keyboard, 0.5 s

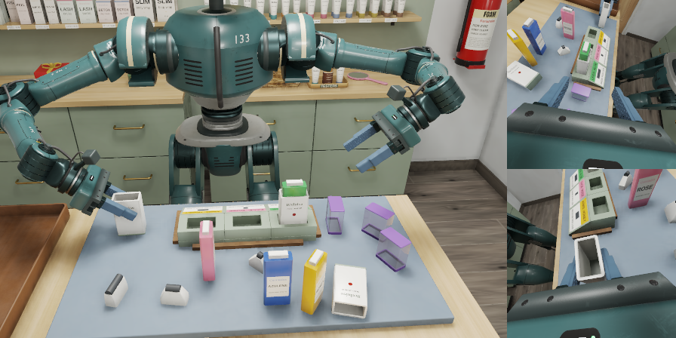R -272 560 747, 78 62 8, 11 0 -99, 35. L 217 445 778, -79 61 -9, -11 0 99, 80. Base. Camera 640, 0 52 85, 100 0 0

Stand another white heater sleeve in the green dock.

R> d40 r52 s6 e1 x4
